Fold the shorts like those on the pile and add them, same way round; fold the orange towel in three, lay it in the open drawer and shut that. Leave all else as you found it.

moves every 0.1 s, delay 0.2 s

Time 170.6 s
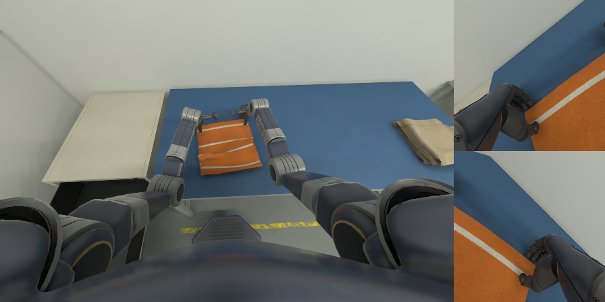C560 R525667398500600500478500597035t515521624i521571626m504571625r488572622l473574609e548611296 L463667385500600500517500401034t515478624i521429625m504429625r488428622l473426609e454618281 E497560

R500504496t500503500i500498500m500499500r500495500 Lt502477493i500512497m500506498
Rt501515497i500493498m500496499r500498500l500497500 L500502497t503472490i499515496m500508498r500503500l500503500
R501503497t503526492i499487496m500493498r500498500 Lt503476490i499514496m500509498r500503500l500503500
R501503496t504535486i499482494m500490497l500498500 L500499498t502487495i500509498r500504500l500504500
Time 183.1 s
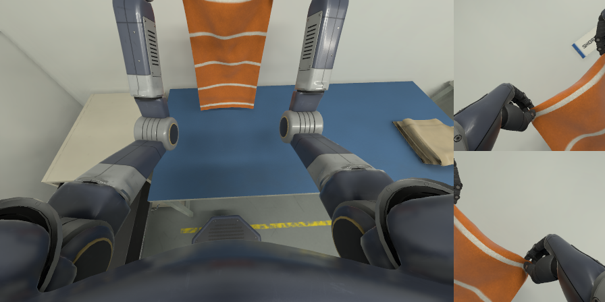C560 R533536411482570569482429568000t516546621i520559626m503553624r488550622l472551609e552583316 L470536407511570570489571430000t519453621i520439626m504445625r488450622l472448609e454582310 E497560

R500500500
Li500526489
hold
hold
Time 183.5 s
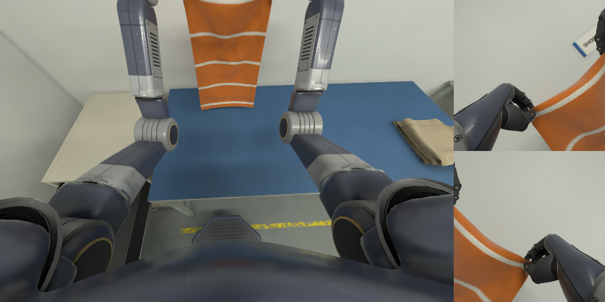C560 R533537414481569569482428567000t516546621i520559626m503553624r488550622l472551609e552583316 L470537409511570571489572431000t519453621i520439626m504445625r488450622l472448609e454583310 E497560

hold
Lm501510495
hold
hold
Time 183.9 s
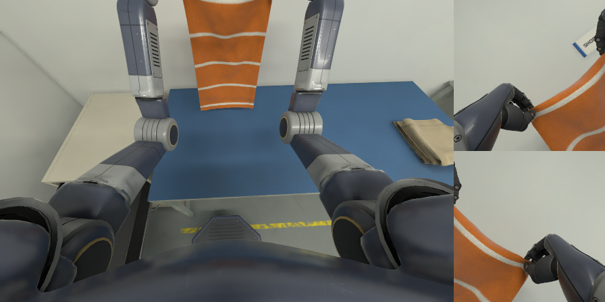C560 R533537414481569569482428567000t516546621i520559626m503553624r488550622l472551609e552583316 L470537409511570571489572431000t518453621i519439626m504445625r488450622l472448609e454583310 E497560

R500500497 L500500497
R500505494 L500505494
R500511491 L500511491
R500515489 L500515489
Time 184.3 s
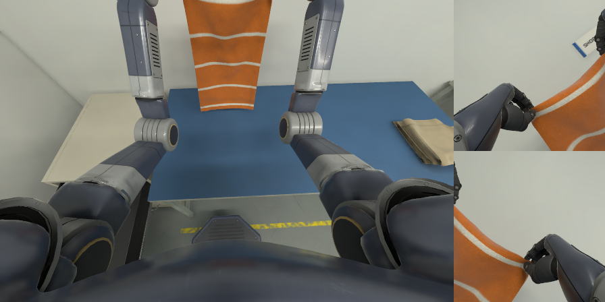C560 R533537413481569570482428567000t516546621i520559626m503553624r488550622l472551609e552583316 L470537408511570571489572431000t518453621i519439626m504445625r488450622l472448609e454583310 E497560

R500516487499500499500 L500516487499500500500
R500518485 L501518485
R501518484 L501518484
R501519482 L501519482
